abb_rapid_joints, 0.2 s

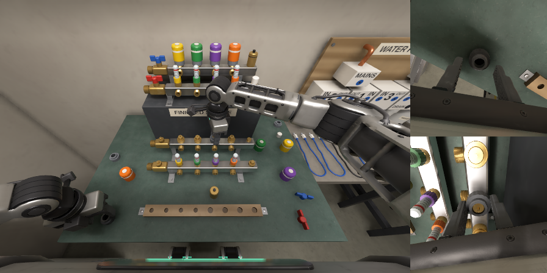R joints 72 17 -83 84 73 -90 -35, 463 -39 912, 0 0 -100, 98 19 0, 37. L joints 64 92 -111 139 51 -61 77, 200 324 845, 0 0 -100, 34 -94 0, 52. Torso joints 463. Base. Head 0 50. Camera 117 0 1332, 64 0 -77, 0 -100 0
T_ROB_R: MoveAbsJ [71.9,17.4,-82.9,83.9,72.6,-89.8,-35.4], vmax, fine, tool0;
T_ROB_R: g_MoveTo 37.4;
T_ROB_L: MoveAbsJ [64.1,92.1,-111.2,138.9,51.4,-60.6,77.3], vmax, fine, tool0;
T_ROB_L: g_MoveTo 52.3;
Set_torso [463.2];
Set_base [0.0,0.0,0.0];
Set_head [0.0,50.1];

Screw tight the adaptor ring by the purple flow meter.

T_ROB_R: MoveAbsJ [69.7,17.1,-80.0,84.0,70.0,-91.7,-7.9], vmax, fine, tool0;
T_ROB_R: g_MoveTo 0.0;
Set_base [-0.1,0.0,0.0];
Set_head [0.0,49.9];
